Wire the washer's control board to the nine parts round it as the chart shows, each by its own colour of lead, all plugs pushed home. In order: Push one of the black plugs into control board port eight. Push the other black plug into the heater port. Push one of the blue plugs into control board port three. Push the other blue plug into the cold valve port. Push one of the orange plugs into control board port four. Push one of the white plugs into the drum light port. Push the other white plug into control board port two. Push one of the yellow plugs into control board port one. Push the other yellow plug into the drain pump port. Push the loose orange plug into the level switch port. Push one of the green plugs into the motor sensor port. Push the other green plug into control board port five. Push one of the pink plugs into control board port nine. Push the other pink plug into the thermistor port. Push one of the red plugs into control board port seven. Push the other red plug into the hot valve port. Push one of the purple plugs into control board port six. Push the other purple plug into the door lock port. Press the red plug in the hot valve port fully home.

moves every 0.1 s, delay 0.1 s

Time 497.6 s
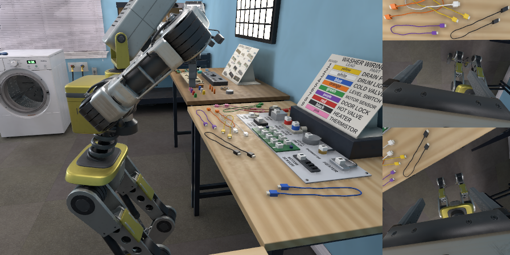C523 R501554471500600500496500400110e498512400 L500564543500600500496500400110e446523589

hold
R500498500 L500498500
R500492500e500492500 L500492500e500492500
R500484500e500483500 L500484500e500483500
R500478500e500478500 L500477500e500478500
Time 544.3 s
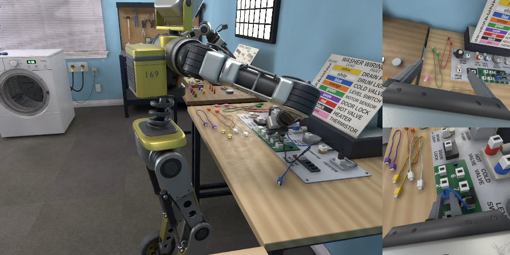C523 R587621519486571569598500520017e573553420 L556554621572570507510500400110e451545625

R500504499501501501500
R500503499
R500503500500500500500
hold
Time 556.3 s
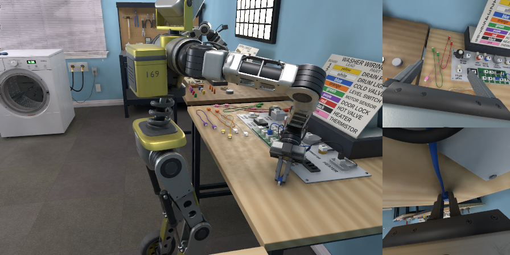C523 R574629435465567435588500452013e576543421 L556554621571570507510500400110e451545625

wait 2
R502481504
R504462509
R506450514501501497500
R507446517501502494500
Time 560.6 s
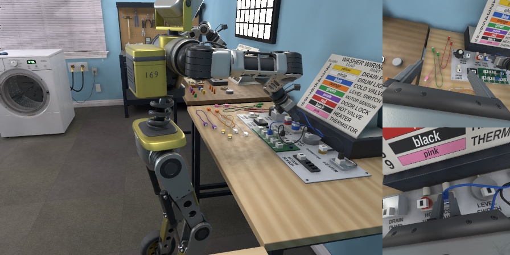C523 R623614539565575513519500402013e580540468 L556554621572570507510500400110e451545625

R501504500500499500500
R499499500500499499500
R499498500
hold
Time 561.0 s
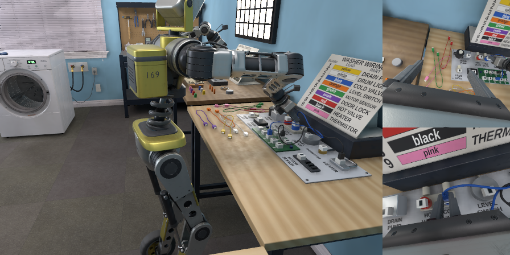C523 R623614539566574513520500402013e580540468 L556555621571570507510500400110e451545625

hold
hold
R499498500500500500515
hold
hold
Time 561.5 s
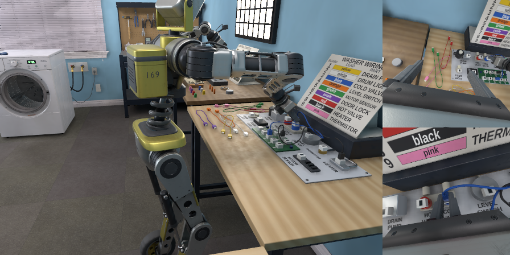C523 R623614539566574513520500402017e580540468 L556554621571570507510500400110e451545625

hold
hold
hold
R491491497498501511500e501486497 L499503499507503508460
R483481496495501523500 L498505499514506516460e535512502
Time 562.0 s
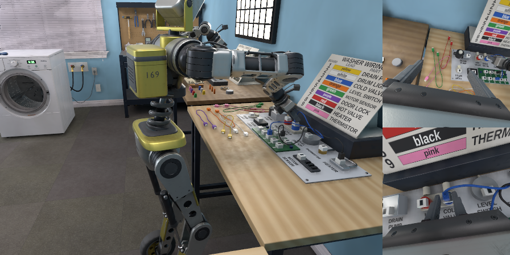C523 R623614539566574513520500402028e580540468 L556554621571570507510500400110e451545625

R483478497495500527500 L497507497515507523460
R484481497495499526500 L495511496514507528460
R491466498497498516500 L495510495513507529460e549493498
R496453498499496506500e500475492 L494511495511506530488e542484497
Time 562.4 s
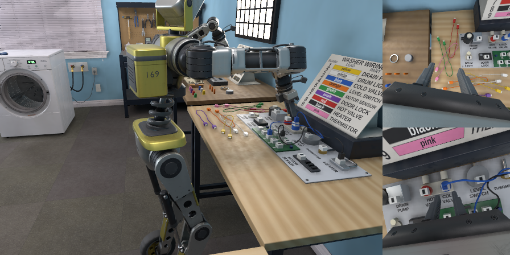C523 R616605538535593507519500402028e581534466 L555558620547587517496521402040e470549626

R498452493501492502500e501474484 L493511496510506528500e534480496
R498459489501488502500e501479477 L494511495508507525500e525475497
R497465482502485502500 L494513494507508525500e519467498
R495468473503482501500 L492516494507509526500
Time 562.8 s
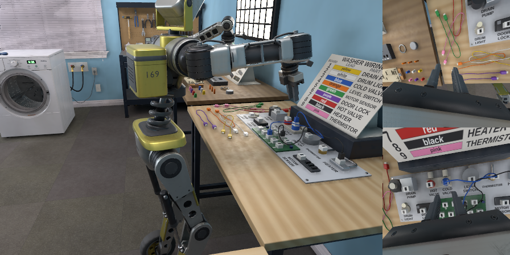C523 R615586535528595511531502405028e581524460 L552563618510595528475530408028e485541624

R494473464503480501500 L490519493507512527500
R493479458503478500500 L488524492508517527500e522473490
R492484454504478500500 L487530491508521525500e518481491
R491488451504479499500 L485536489508526519500e511489494
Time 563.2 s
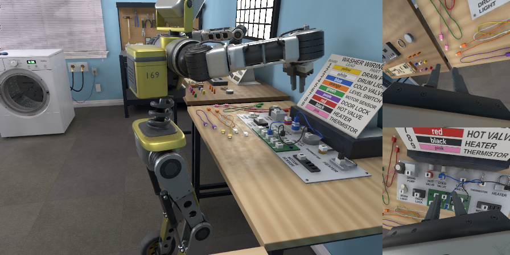C523 R612573520523595523558506419028e580520438 L548571615479589540447524419028e494528621

R491490450504479498500 L484542488508529514500e508491495
R490492450505480498500 L485546489508528512500e511495494
R490493450505480498500 L487549490508524513500e519508491
R491495449505480497500 L491552493507517516500e528521486
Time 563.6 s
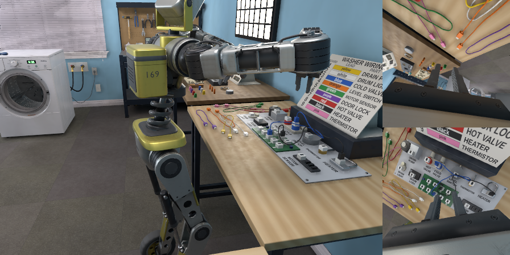C523 R608568498516592536581509441028e571524412 L542589610479577561414515451028e499524618

R491496450506479495500 L495553496505511516500
R492496451507478494500 L498550498502506509500
R492496455507479494500 L498541499
R493497464507480493500 L499522500
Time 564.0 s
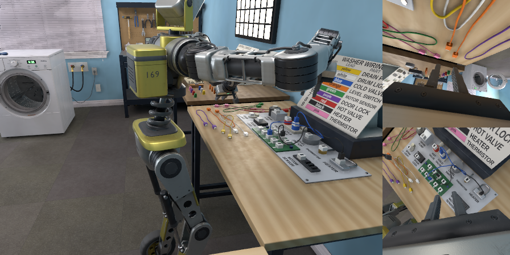C523 R604566476509587549595507471028e556530393 L539611608476567571405500469028e510535612

R495499474507482493500
R498499486504490496500
L500500500500500500500
L500500500
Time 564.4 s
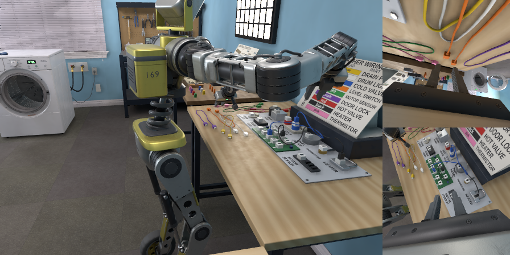C523 R602565464503581558600500494028e546532386 L539617608477567570405500469028e511538612

hold
L500503502
L498515511500502500500
L496524518500503500500
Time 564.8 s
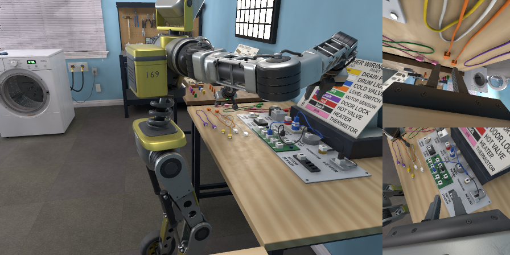C523 R602565464503581558600500494028e546532386 L539618608477567570405500469028e511539612

L496524515
L497518509
L499511505
L500506502
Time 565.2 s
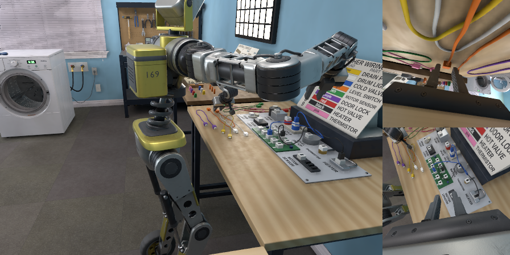C523 R602565465503581558600500494028e546532386 L537627614478567571404500471028e509543612

hold
hold
L500500500500500500472
hold
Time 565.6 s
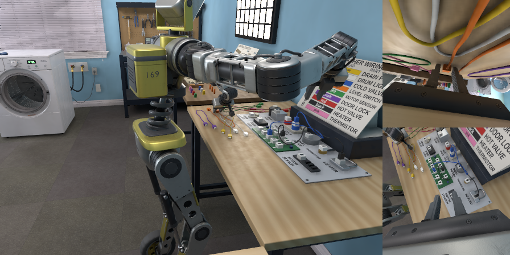C523 R602565465503581558600500494028e546532386 L537629615479567571404500471028e509544612

hold
hold
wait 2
L500481500e499485503
L501460499498500500500
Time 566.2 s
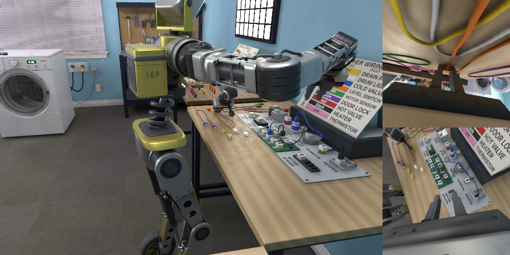C523 R602565465503581558600500494028e546532386 L537629615479567571404500471017e509544612

L503449494493500499500
L506448487487500497500
L512454475483500496500
L518462463480500496500
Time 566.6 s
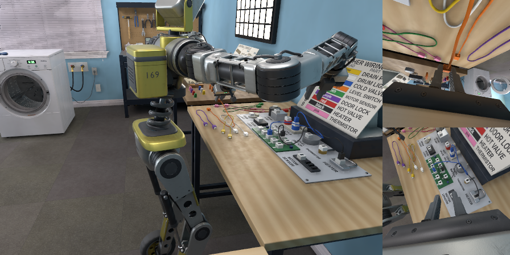C523 R602565465503581558600500494028e546532386 L539609612481575564404499472017e502531617

L523472454479501496500e503486497
L526481449479501496500e511491493
L527487446479501496500e516497490
L527491444480500496500e519503488
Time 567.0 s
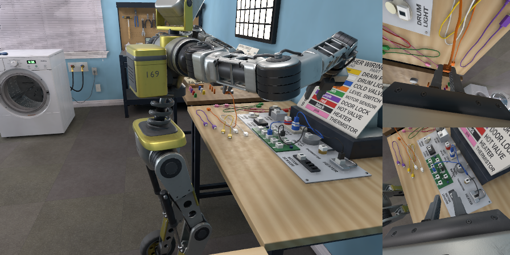C523 R602565465503581558600500494028e546532386 L548595593487592538404497474017e503524617

L528494443481500495500e521505486
L528497442481501495500e521507485
L529499442481501495500e522509483
L529500442482501495500
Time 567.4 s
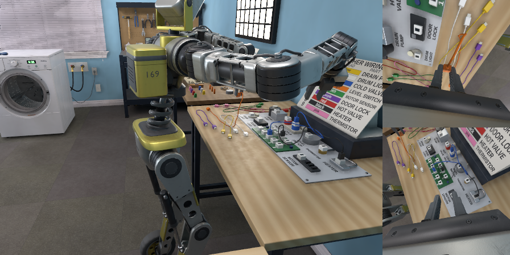C523 R602565465503581558600500494028e546532386 L560592568494599510403496476017e511526611

L528501442482501495500
L528503442481500495500
L529506442481500495500e519518479
L528509443481501494500
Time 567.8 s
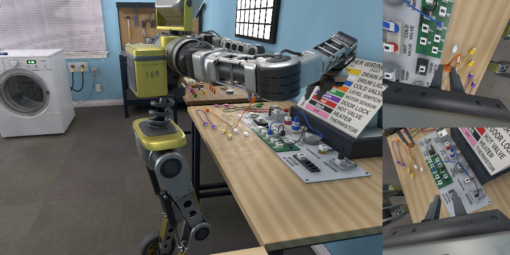C523 R602565465503581558600500494028e546532386 L573592542500598482403496478017e521533602

L527513445479501494500
L526518449478500494500
L522529457479500494500
L517539466481500494500e496544485
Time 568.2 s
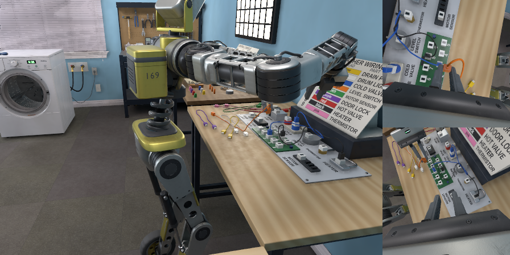C523 R602565465503581558600500494028e546533386 L585598518507588453402497480017e528545592

L509545481487500495500e495537487
L503544493
L500529499
L500510500
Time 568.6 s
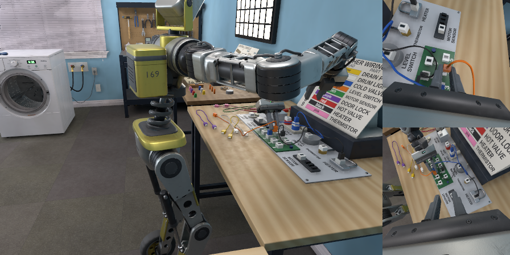C523 R602565465503581558600500494028e546532386 L590615509512577437402500481017e526560586

hold
hold
L500503500
L500505500
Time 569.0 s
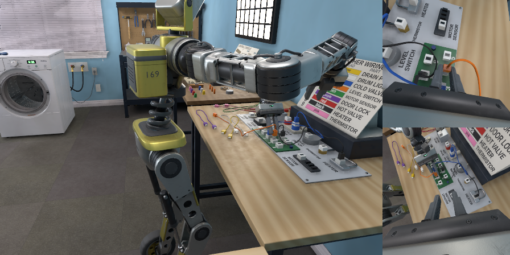C523 R602565465503581558600500494028e546532386 L590618509512577437402500481017e526562586

L500506500
L500506501
L500507500501499500500
L501509500
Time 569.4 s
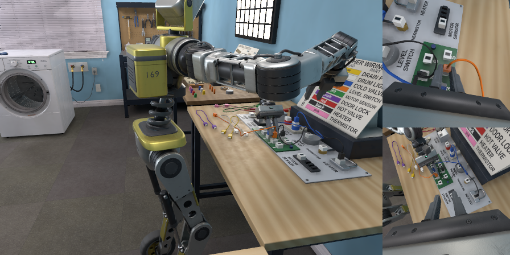C523 R602565464503581558600500494028e546532386 L590620508513577437402500481017e526563585

L500512498502500501500
L500514497503500501500
L500514497
L499509498
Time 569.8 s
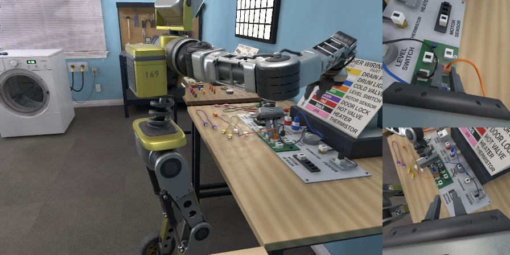C523 R601565465504581558600500494028e546532386 L590622508513578439402500480017e526563583

L499504500500500500500
L499500501499500500500
L499499501499500500500
L499498501
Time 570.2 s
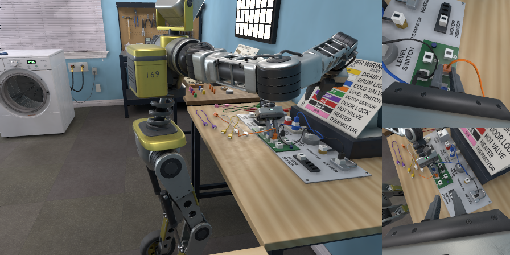C523 R602565464503581558600500494028e546532386 L590622508513577438402501480017e526564584

hold
hold
L499498501500500501511
hold
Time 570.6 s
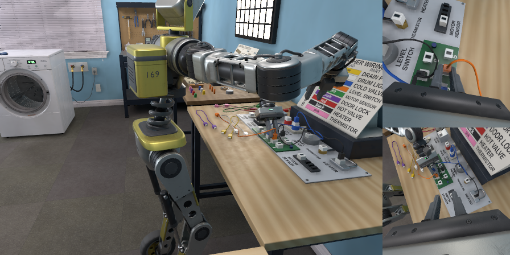C523 R602565464503581558600500494028e546532386 L590622508513577438402501480018e526564584

hold
hold
hold
hold
L499490508511501502500
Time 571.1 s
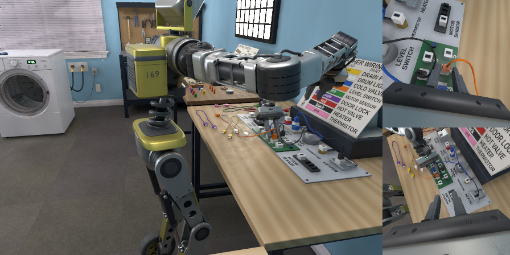C523 R602565465503581558600500494028e546532386 L590621509512577438402500480028e526564584

L497480516523501504500e517459498
L497478517527500505500e520454490
L497479515525498506500
L497468510514492506500
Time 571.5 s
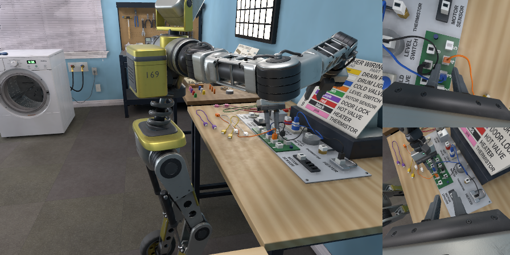C523 R602565464503581558600500494028e546532386 L588614515507593465402500480028e531551583

L497458506502484506500
L495461506495474508500
L492471507492466510500e491486521
L489480509490463512500e487490526
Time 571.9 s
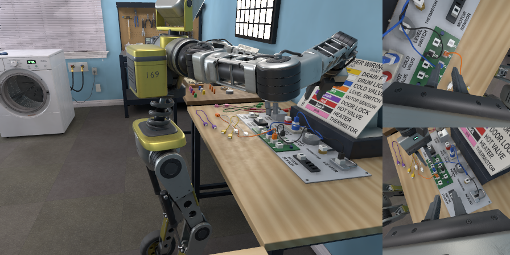C523 R602565465503581558600500494028e546532386 L587598518506595469413490452028e532540584

Re500500500 L486486512490463513500
L484490514490464515500
L482492515490464516500
L481496516490464517500
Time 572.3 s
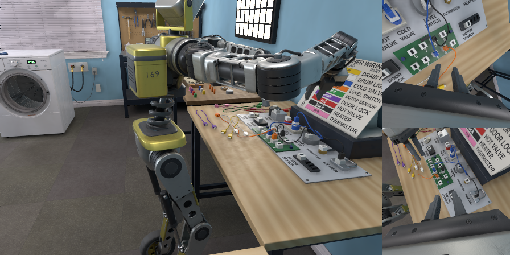C523 R602565465503581558600500494028e546532386 L580592523508591459456466417028e526536596

L481496516489465517500
L480498517489466518500
L480499518490466519500
L480501518489467520500e472501523
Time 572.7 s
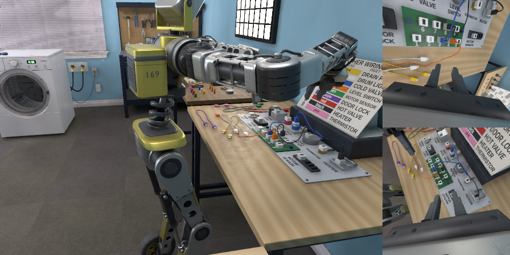C523 R602565465503581558600500494028e546532386 L571590531510585449514448416028e516538608

L480502517489468521500
L480504517489468522500
L480505517489468522500
L481508516489469523500
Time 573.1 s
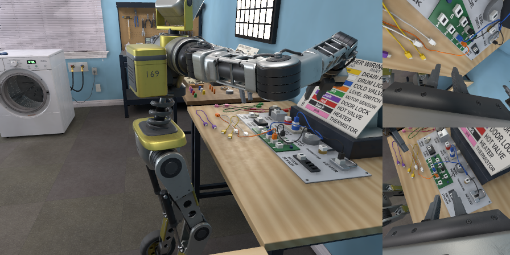C523 R602565465503581558600500494028e546532386 L563591538512579440566449446028e503539617

L482511515488471524500
L484515514488471525500
L486520513489472525500e480506507
L489529510489474524500e486508504
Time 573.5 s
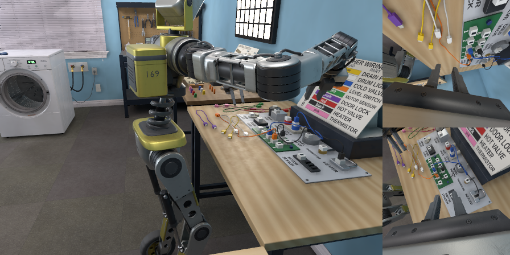C523 R602565465503581558600500494028e546532386 L555597545513572432596474491028e491542622

L493537507490478522500e492517500
L495541504494487514500e498520497
L498539501e503519495
L500524500e504512496
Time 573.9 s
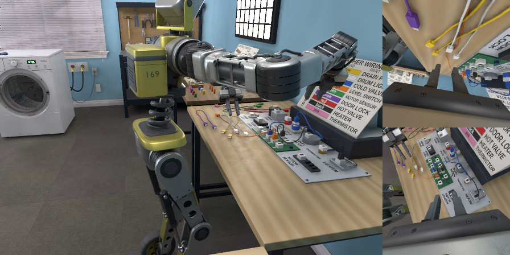C523 R602565465503581558600500494028e546532386 L552613548514567427598501519028e487548623

L500508500
hold
L500500500
L500498500
L501487499500501500500
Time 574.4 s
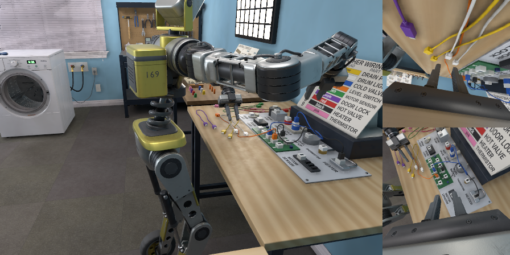C523 R602565465503581558600500494028e546532386 L552617547514567427598500519028e488551622

L502479499500502500500
L502496498500503500500
L502517498
L501517499500501500500
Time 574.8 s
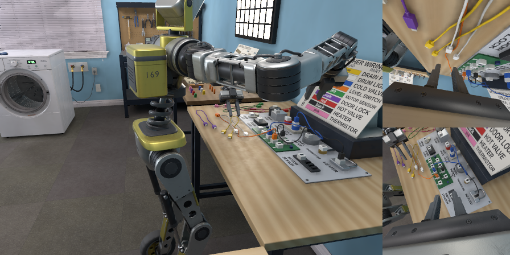C523 R602565464503581558600500494028e546532386 L553613547512567427599500516028e488550622

L500507500
hold
hold
L501510492500501500500
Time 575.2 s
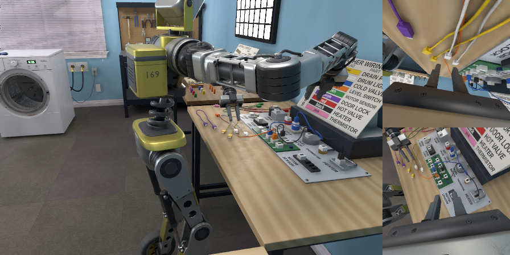C523 R602565465503581558600500494028e546532386 L553617547511567427599500515028e489552621

L502520485
L502522485
L501519490
L501513494e507505495
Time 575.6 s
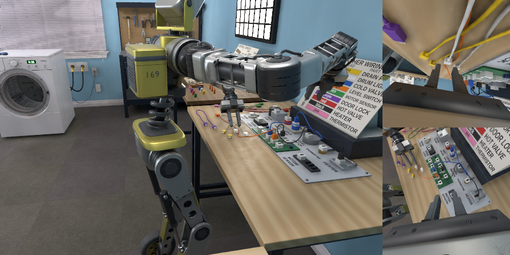C523 R602565464503581558600500494028e546532386 L554624542510567427599500514028e493556618

L501507498
hold
hold
L500500500500500500472
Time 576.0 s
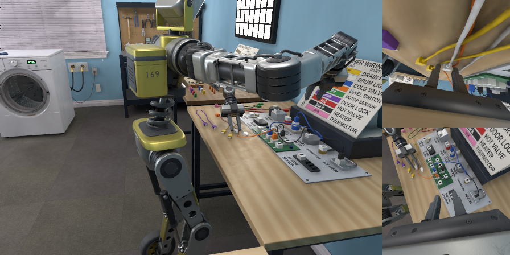C523 R602565465503581558600500494028e546532386 L554628540511567427599500514028e495558617

hold
hold
hold
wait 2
L500481500500501499500
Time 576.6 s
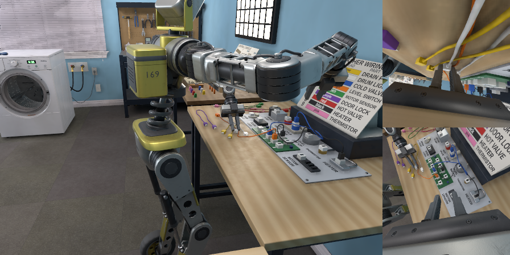C523 R602565465503581558600500494028e546532386 L554628540511567427599500514017e495558617

L500461501500503497500
L501451503502510490500
L503450506504517482500
L507456511505523475500e493482507
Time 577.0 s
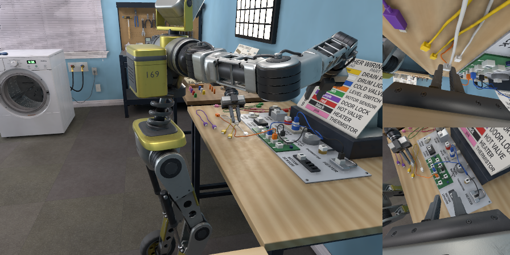C523 R602565465503581558600500494028e546532386 L554614541511567427599492507017e493551620

L509465515505527472500e494488505
L511473519505528471500e496492503
L513480523506528470500
L515486526506529470500
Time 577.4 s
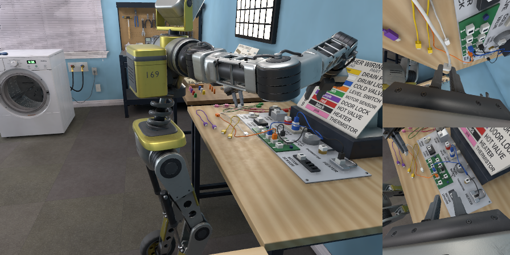C523 R602565465503581558600500494028e546532386 L558598548511569429584455469017e490545622

L516491528506529471500
L517493529506529471500
L517496529507529471500
L517498530507530471500
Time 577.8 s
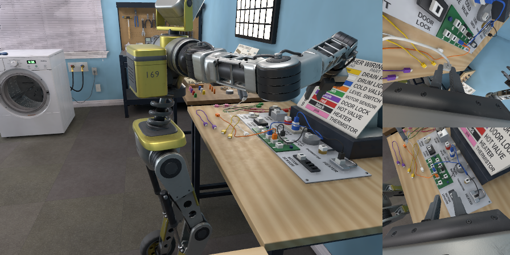C523 R602565465503581558600500494028e546532386 L564593560511571430536432436017e490546622

L517499531507530471500
L517502530506530471500e509501496
L517504530507530471500
L517506529507530472500
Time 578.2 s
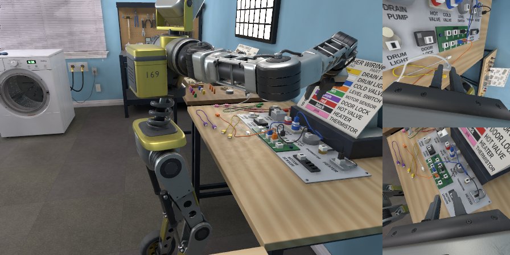C523 R602565465503581558600500494028e546532386 L572592573511573432474436427017e494548620

L516509528507530472500
L515513525507531472500
L513517523507531472500
L510526518507530473500
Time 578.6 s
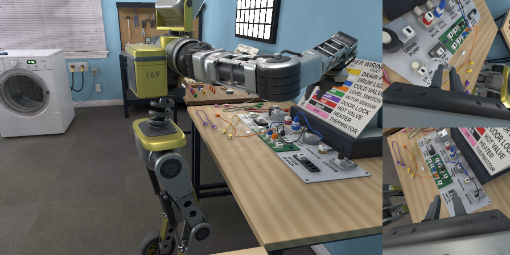C523 R602565465503581558600500494028e546532386 L579596586512575435422466447017e500551616

L508535514507528476500
L505541508504518485500e511514486
L502541503502507493500e508513489
L500526501501501498500
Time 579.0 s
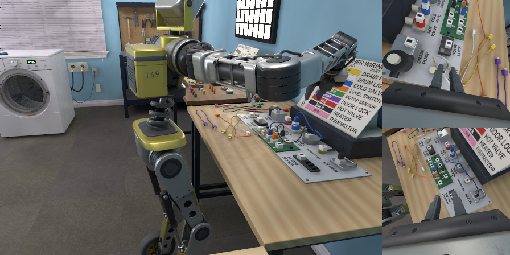C523 R602565465503581558600500494028e546532386 L582610592511576436402498480017e506557611

L500509500
L501500500
hold
hold
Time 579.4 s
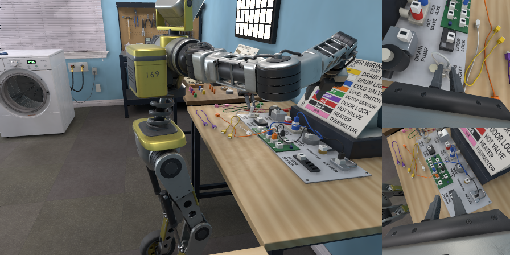C523 R602565465503581558600500494028e546532386 L582617592512576437402500481017e507559609

L500501500
L501503500
L501505500
L500506500
